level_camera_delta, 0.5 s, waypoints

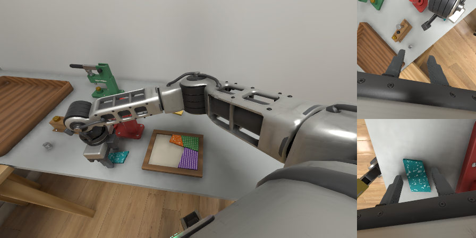R -235 456 226, 0 100 0, -5 0 100, 59. L -338 145 185, -14 93 35, 34 37 -86, 46. Base. Head -26 49. Camera 477, 0 75 66, 100 0 0

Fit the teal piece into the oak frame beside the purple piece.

R500502502500500500500 L500500500 B500500500
